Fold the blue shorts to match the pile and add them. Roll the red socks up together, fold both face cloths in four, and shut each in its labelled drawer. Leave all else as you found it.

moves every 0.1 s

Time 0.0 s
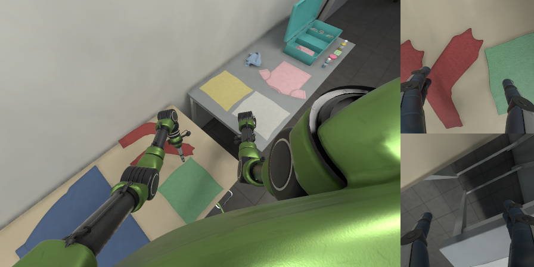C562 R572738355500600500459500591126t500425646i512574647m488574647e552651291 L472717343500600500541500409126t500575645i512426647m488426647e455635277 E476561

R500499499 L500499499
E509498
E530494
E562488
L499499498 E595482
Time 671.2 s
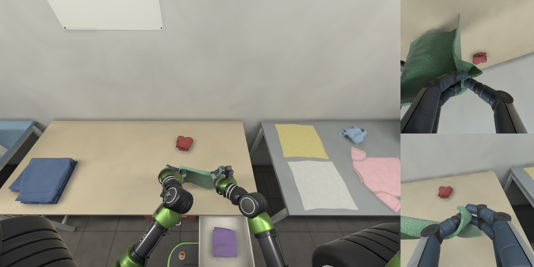C552 R527673334496557582600506502000t500495641i512506644m488506644e568649205 L478673334513575565413478544000t500503640i512493644m488490645e433654224 E500552

hold
hold
hold
hold
hold
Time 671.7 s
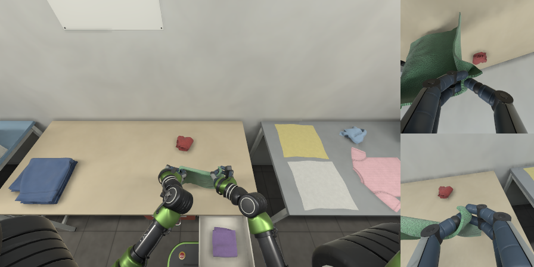C552 R527673334496557582600506502000t500495641i512506644m488506644e568649205 L478673334513575565413478544000t500503640i512493644m488490645e433654224 E500552

hold
hold
hold
hold
hold
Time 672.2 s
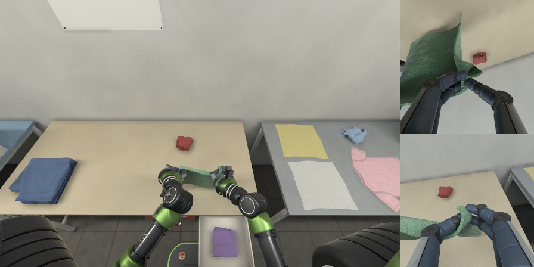C552 R527673334496557582600506502000t500495641i512506644m488506644e568649205 L478673334513575565413478544000t500503640i512493644m488490645e433654224 E500552

hold
hold
hold
hold
hold
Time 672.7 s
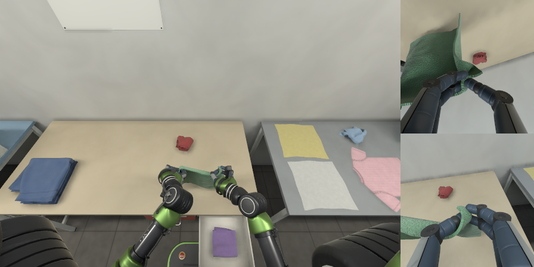C552 R527673334496557582600506502000t500495641i512506644m488506644e568649205 L478673334513575565413478544000t500503640i512493644m488490645e433654224 E500552

hold
hold
hold
hold
hold
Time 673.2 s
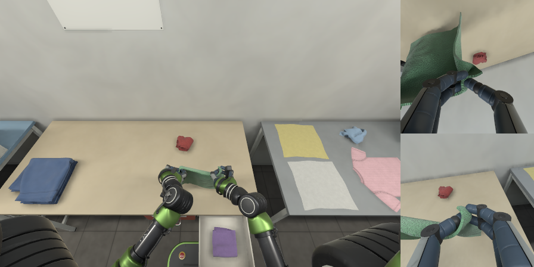C552 R527673334496557582600506502000t500495641i512506644m488506644e568649205 L478673334513575565413478544000t500503640i512493644m488490645e433654224 E500552

hold
hold
hold
R500502494499500500500 L499501495499506503500
R500503489498499500500 L498502490499512506500
R501504485497499500500 L498503486498517508500
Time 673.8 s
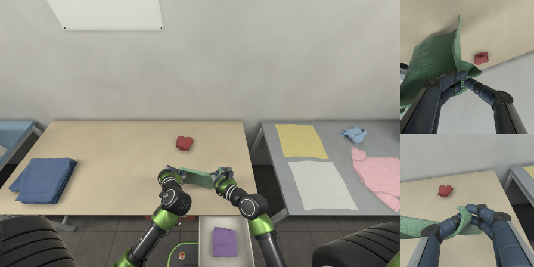C552 R527674332495558582600506502000t500495641i512506644m488506644e569648204 L478674332515576563418475551000t500503640i512493644m488490645e432654222 E500552

R501504484496499500500 L498503483498519509500
R501504483 L498504483499520510500
R500505483496500500500 L498504483499521510500
R501505483 L498504484499521510500
R501505484497500500500 L498504484498521510500i500517491
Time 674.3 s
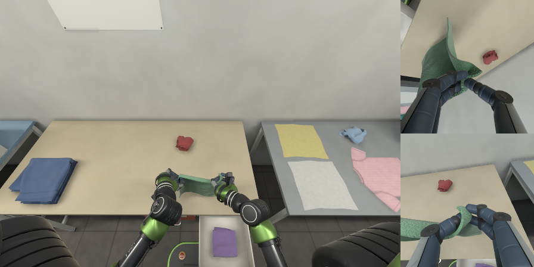C552 R527675325495561579600506502000t500495641i512506644m488506644e571646199 L477675326521580556439466571000t500502640i512493644m488491645e427650214 E500552

R501505484497499500500 L499503484498520510500
R501504484497499500500 L499503485499519510500
L499502489499514507500
R500501493 L499501494
R500500498499500500500 L499501497500504501500
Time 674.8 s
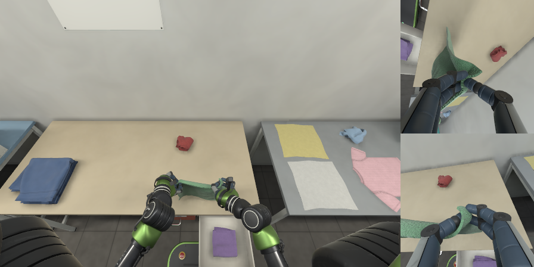C552 R527677321495564577600506502000t500495641i512506644m488506644e573643196 L477676321523583550457462582000t500502640i512493644m488491645e425647208 E500552

hold
hold
hold
hold
hold
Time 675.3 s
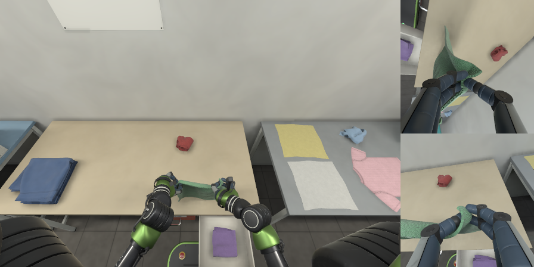C552 R527677321495564576600506502000t500495641i512506644m488506644e573643196 L477677321524583550459462583000t500502640i512493644m488491645e425647207 E500552

hold
hold
hold
hold
hold
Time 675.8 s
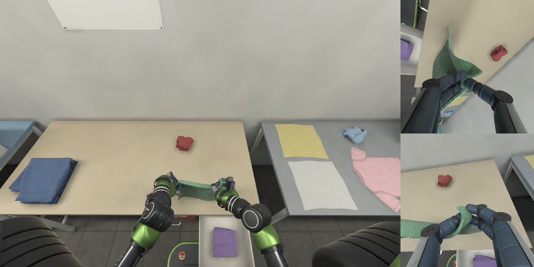C552 R527677321495564576600506502000t500495641i512506644m488506644e573643196 L477677321524583550459462583000t500502640i512493644m488491645e425647207 E500552

hold
hold
hold
hold
hold
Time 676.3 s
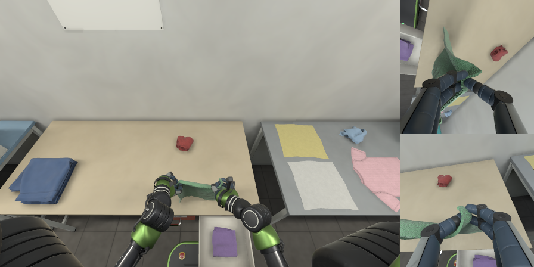C552 R527677321495564576600506502000t500495641i512506644m488506644e573643196 L477677321524583550459462583000t500502640i512493644m488491645e425647207 E500552

hold
hold
hold
hold
hold
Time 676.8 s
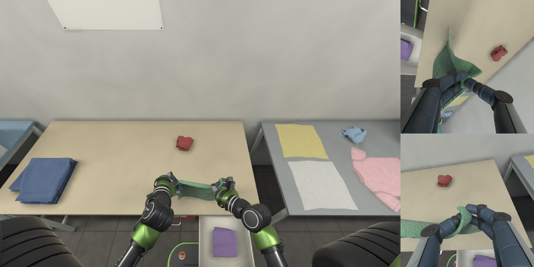C552 R527677321495564576600506502000t500495641i512506644m488506644e573643196 L477677321524583550459462583000t500502640i512493644m488491645e425647207 E500552

hold
hold
hold
hold
hold
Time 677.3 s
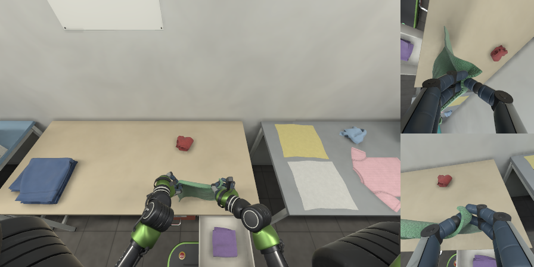C552 R527677321495564576600506502000t500495641i512506644m488506644e573643196 L477677321524583550459462583000t500502640i512493644m488491645e425647207 E500552

hold
hold
hold
hold
hold
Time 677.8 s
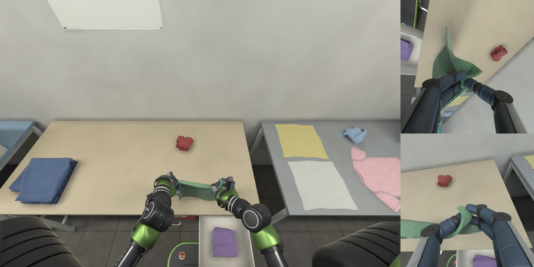C552 R527677321495564576600506502000t500495641i512506644m488506644e573643196 L477677321524583550459462583000t500502640i512493644m488491645e425647207 E500552

hold
hold
hold
R500506500 L500505501
R500511501 L500511502499500501500
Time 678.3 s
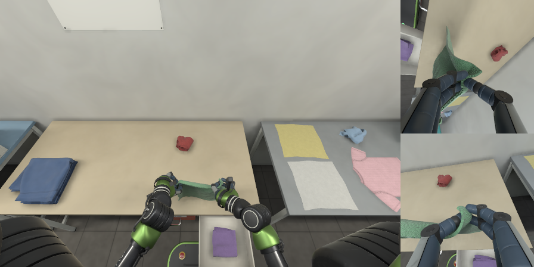C552 R527678321495564576600506502000t500495641i512506644m488506644e573643196 L477677321524583550459462583000t500502640i512493644m488491645e425647207 E500552

R500515502499500500500 L500516503
R501516504 L500517504498501501500
R501516510498499501500 L500516510
R501514516497499501500 L500514516498501500500
R500512520497499500500 L500512520498501501500
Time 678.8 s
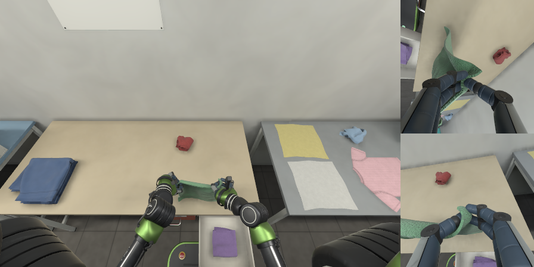C552 R527684324494566575600507502000t500495641i512506644m488506644e570645199 L477684325524585548460464584000t500502640i512493644m488491645e428648208 E500552

R500511522497500500500 L500511522498501501500
R500511523497500500500 L500511523498501501500
R500511523496500500500 L500511523498500501500
R500512523496499500500 L499512523498500501500
R500513523496499500500 L499514523497501501500
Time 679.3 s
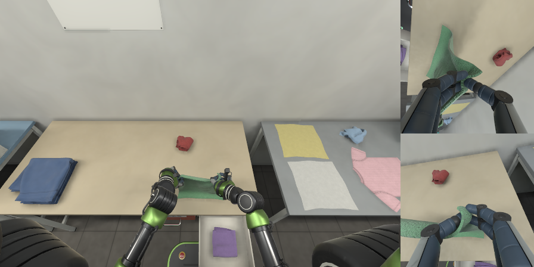C552 R527688332494569572600506502000t500495641i512506644m488506644e566650208 L477688333523586545461466585000t500502640i512493644m488491645e435652215 E500552

R501514524496499500500 L499515524
R501515524495499500500 L500515524497501501500
R501515524495499500500 L500515524
R501515524495500500500 L500515524497501501500
R501515524495500500500 L499515524497501501500
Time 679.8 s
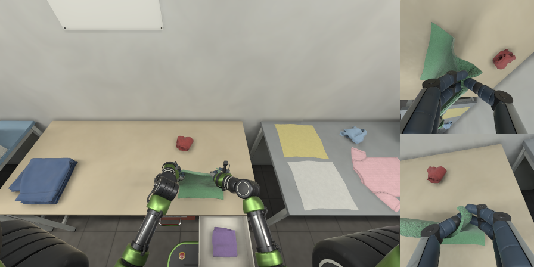C552 R527695343493574567600507502000t500495641i512506644m488506644e562654220 L477695343522588541462469587000t500502640i512493644m488491645e441655223 E500552

R500515523495500500500 L499515524497501501500
R500516523495499500500 L499517523497501501500
R500518523495499500500 L499519523497501501500
R501520523494499500500 L499520523496500501500
R501521523494499500500 L499521523496500501500
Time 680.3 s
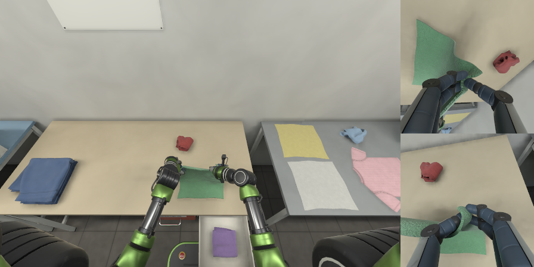C552 R527703353493579561600507503000t500495641i512506644m488506644e560657232 L477703353522591536464473589000t500502640i512493644m488491645e445657233 E500552

R501521522494499500500 L500521522496501502500
R500521522494499500500 L500521522497501502500
R500521522494500500500 L499521522497501502500
R500520522494500500500 L499521522497501501500
R501521521494500500500 L499521521496501501500
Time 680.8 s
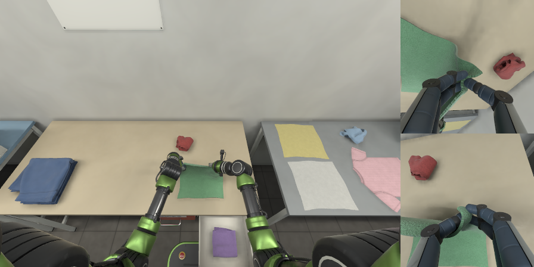C552 R527711361493583555600507503000t500495641i512506644m488506644e558657245 L477711361520593532465476591000t500502640i512493644m488491645e448657244 E500552

R501521519493499500500 L500521519496501502500
R501521518493499500500 L499521517495501502500
R501521517494499500500 L499521517495501502500
R500521516494499500500 L499521516496501502500
R500521516494499500500 L499521516496501502500
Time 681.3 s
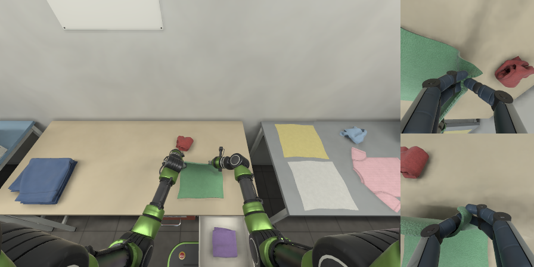C552 R527720369492588547600507503000t500495641i512506644m488506644e557656257 L477720369518595525467482593000t500502640i512493644m488491645e451656255 E500552

R500521516494499500500 L500521516496500502500
R501521516494499500500 L500521516495500501500
R501520515494500500500 L500520515496501501500
R501518513494500500500 L499519513496501500500
R500518512494500500500 L499518511496501500500
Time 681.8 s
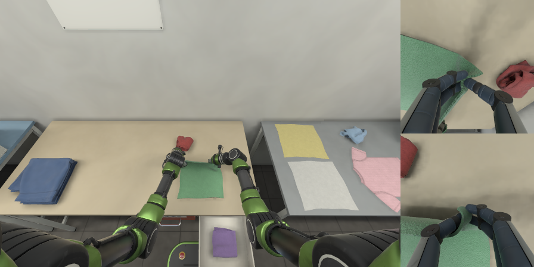C552 R527729375492592539600507503000t500495641i512506644m488506644e556653270 L477729375517597519469487594000t500502640i512493644m488491645e454654265 E500552

R500517511494499500500 L499518511496500500500
R500518510493499500500 L499518510496500500500
R500517510494499500500 L499517510496501500500
R501512507 L500512507
hold
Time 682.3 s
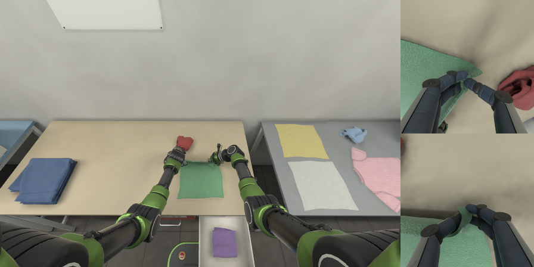C552 R527735379492595532600508503000t500495641i512506644m488506644e555648282 L477736379517598514469492595000t500502640i512493644m488491645e455651275 E500552

R501502500499500500500
hold
L499499498
hold
hold
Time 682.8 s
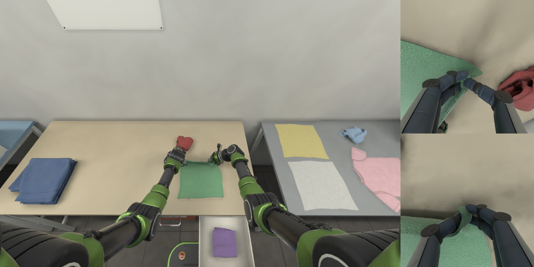C552 R527736379492595531600508503000t500495641i512506644m488506644e555647284 L477736379517598514470492595000t500502640i512493644m488491645e455650276 E500552

R501499499t500514493i500489495m500489495 Lt500490495i500512494m500514493
R502498500t500499500i500501500m500501500 L499499500t500504502i500500499m500502498
Rt500487503i500512502m500511502 L499499500t500515505i500490502m500492501
R503498500t500488504i500510502m500510502 L499498500t500516506i500491502
R503498500t500480503i500518502m500517502 L499498500500499500500t500522505i500485502m500487501
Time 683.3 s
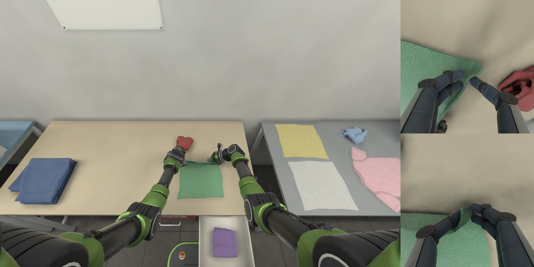C552 R528735380492595531600508503014t500484645i512515646m488515646e556647284 L476736380517598514469492595015t500516645i512485646m488484646e455650276 E500552

R503498501t500492502i500507501m500507501 L499498502t500508502i500494501m500494501
R503496506503500500500t500493500i500508500m500508500 L498496505501498500500t500506500i500493500m500494500
R504493511507500500500t500497500i500504500m500504500 L497493509501497500500m500497500
R505491515510500500500i500504500m500504500 L496491512502496500500t500503500i500496500m500497500
R506490516511500500500t500497500i500503500m500503500 L496489513502494499500t500503500i500497500m500496500
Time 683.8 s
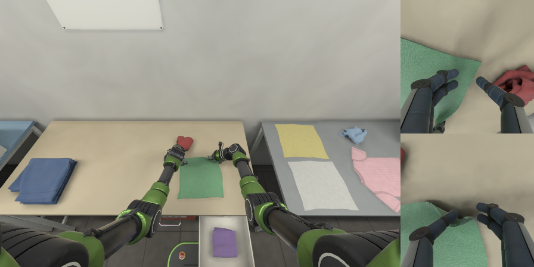C552 R530734383492592537600507504034t500474646i512525647m488525647e556647285 L475734383517597515466491594033t500525646i512476647m488476647e456650278 E500552

R505484513509497499500 L496484511504491498500i500497500
R504478509508494497500t500498500i500502500m500502500 L497478508505488498500t500503500i500497500m500497500
R502473506507491495500 L497473505506485497500m500498500
R501472503506491495500t500499500 L498472504507485497500
R501479502504493496500i500501500m500501500 L499479503505489498500i500499500
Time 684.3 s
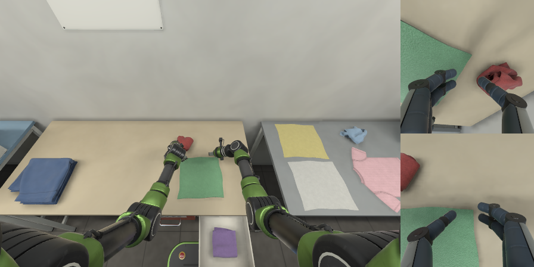C552 R531725387492588546599502513039t500471646i512527647m488527647e557648282 L474725387517595525450486585039t500529646i512473647m488473647e456650276 E500552

hold
L499495501501497500500
hold
hold
hold
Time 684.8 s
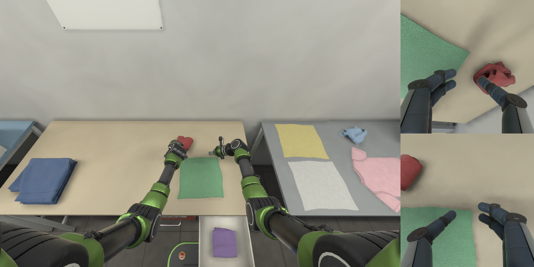C552 R531723388492588547599501515040t500471646i512528647m488528647e557648281 L474723387516595527447485583040t500529646i512472647m488472647e456651275 E500552

R500498496500497498500t500496500i500504500m500504500 L500498496500493498500t500504500i500496500m500496500
R500498493500494497500t500495500i500505500m500505500 L500497493499487496500t500505500i500495500m500495500
R500498491500492496500 L500497491499482494500
R501498491499492495500 L500497490499480494500
R501498491499492495500 L499497490498479494500
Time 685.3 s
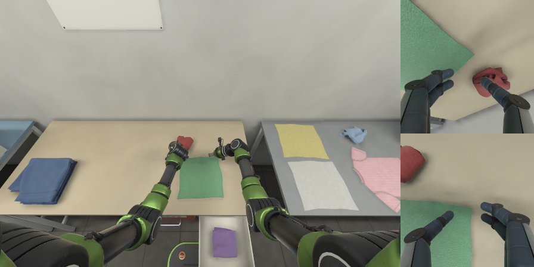C552 R531723386492588546597497522049t500467646i512532647m488532647e557649281 L474723385516594529433489573049t500533646i512468647m488468647e456651274 E500552

R501497491499491494500 L499497489498479494500m500499500
R500498490499491494500 L499497490498479494500
R500498490499491494500 L499497490498479494500
R500498490500491495500 L500497490498479494500
R501498490500491495500 L500497490498479494500
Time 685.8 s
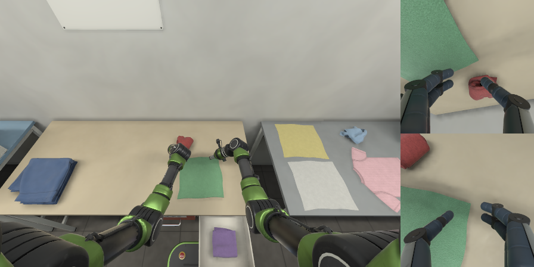C552 R532722382494589544593489535049t500466646i512533647m488533647e556649280 L474722381516594532413498548049t500534646i512467647m488467647e457651273 E500552

R501498490499491495500 L500497490498479494500
R501497491499491495500 L500497490498478494500
R500497491499491494500 L499496490499478494500
R500498490499491494500 L499497490499478494500
R500499490499490494500 L500498488498479494500
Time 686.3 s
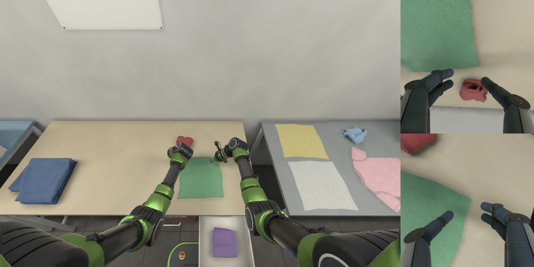C552 R532722378495590542587483547049t500466646i512533647m488533647e556650278 L473721377514593535402507520049t500534646i512467647m488467647e458651273 E500552

R500501489499489494500 L501500487498478494500
R500502489498488494500 L501501487497478494500
R499503488498487494500 L502502487497477493500
R499502488498487494500 L501503487497477493500
R499503488498486494500 L501503487497477493500
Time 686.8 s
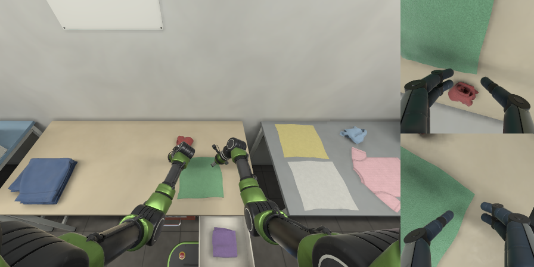C552 R532723374495592540576477561049t500466646i512533647m488533647e555650278 L474722373511593535402516489049t500534646i512467647m488467647e458651274 E500552

R499502488498486494500 L501502487498477494500
R499503488497487493500 L501502487498477494500
R499502488497487493500 L502502487498477494500
R499503488497487493500 L501502487497477494500
R500503489498487494500 L501502487497477494500
